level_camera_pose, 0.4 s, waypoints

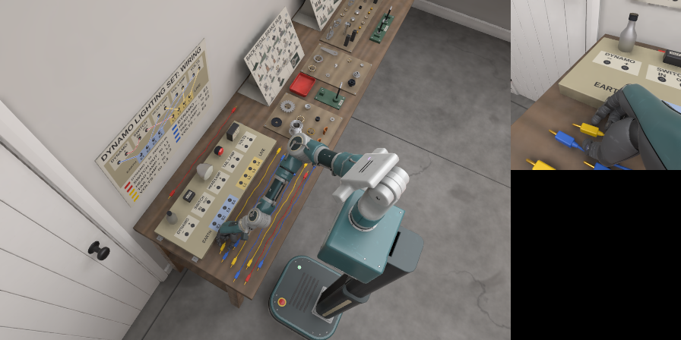R -99 1493 417, -21 85 -48, -92 -1 39, 13, tips 15 27 125, 15 66 126, 7 43 74, -10 40 66, -22 39 59. Base. Camera 1482, 2 89 46, 100 -2 0
R475873354479585452408499539013t500500500i500500500m500500500r500500500l500500500 B500500500

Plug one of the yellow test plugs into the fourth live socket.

R475874354479585452408499539009t501504500i500497500r500500499
